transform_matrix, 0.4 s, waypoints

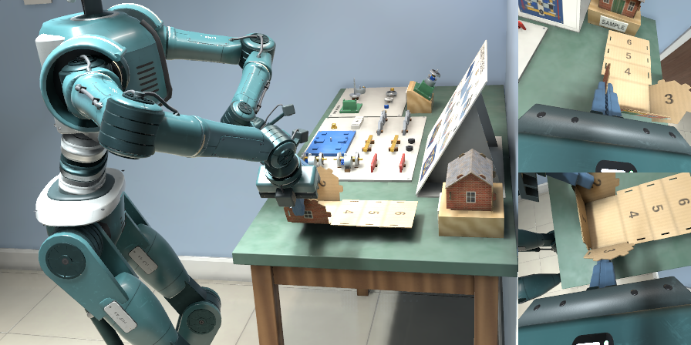R 418 -211 883, 16 55 -82, 96 -27 1, 0. L 456 -56 886, 73 -22 -65, -27 -96 2, 2. Base. Camera 410 -1577 1476, -4 94 -35, 100 1 -10
right matrix: 0.216 0.963 0.162 0.418 0.793 -0.270 0.546 -0.211 0.569 0.010 -0.822 0.883; gripper: 0.000
left matrix: 0.626 -0.270 0.732 0.456 -0.162 -0.963 -0.216 -0.056 0.763 0.016 -0.646 0.886; gripper: 0.002
base: 0.000 0.000 0.000

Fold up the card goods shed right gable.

right matrix: 0.217 0.963 0.161 0.412 0.793 -0.270 0.546 -0.192 0.570 0.009 -0.822 0.875
left matrix: 0.626 -0.270 0.731 0.456 -0.163 -0.963 -0.216 -0.056 0.762 0.016 -0.647 0.886; gripper: 0.000
